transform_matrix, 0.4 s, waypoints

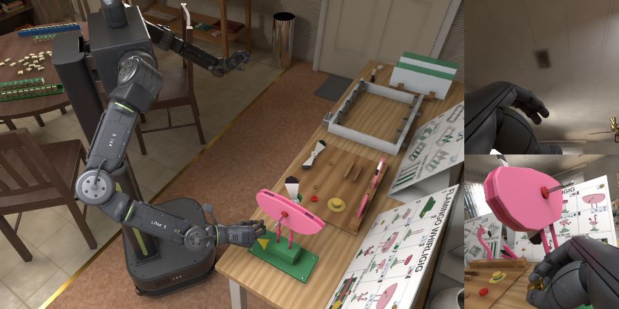R 295 -523 109, 77 44 -47, 59 -76 26, 8, tips 13 27 104, 20 47 106, 5 48 105, -9 36 47, -18 35 43. L 519 182 221, 22 -97 0, -44 -10 -89, 36, tips 13 -15 105, 20 -64 106, 5 -64 106, -8 -34 55, -18 -33 50. Base. Camera 62 -1070 981, 21 69 -70, 94 -33 -4
right matrix: 0.243 0.592 0.769 0.295 0.477 -0.763 0.436 -0.523 0.845 0.260 -0.468 0.109; gripper: 0.008; thumb: 0.013 0.027 0.104; index: 0.020 0.047 0.106; middle: 0.005 0.048 0.105; ring: -0.009 0.036 0.047; little: -0.018 0.035 0.043
left matrix: -0.868 -0.443 0.223 0.519 -0.198 -0.103 -0.975 0.182 0.455 -0.890 0.002 0.221; gripper: 0.036; thumb: 0.013 -0.015 0.105; index: 0.020 -0.064 0.106; middle: 0.005 -0.064 0.106; ring: -0.008 -0.034 0.055; little: -0.018 -0.033 0.050
base: 0.000 0.000 0.000

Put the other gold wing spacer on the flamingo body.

right matrix: -0.020 0.509 0.860 0.267 0.180 -0.844 0.504 -0.634 0.983 0.165 -0.075 0.215; gripper: 0.000; thumb: 0.014 0.037 0.101; index: 0.019 0.041 0.104; middle: 0.005 0.044 0.103; ring: -0.009 0.036 0.046
left matrix: -0.868 -0.444 0.224 0.519 -0.198 -0.104 -0.975 0.182 0.455 -0.890 0.002 0.221; thumb: 0.014 -0.015 0.105; index: 0.020 -0.063 0.105; little: -0.017 -0.033 0.049
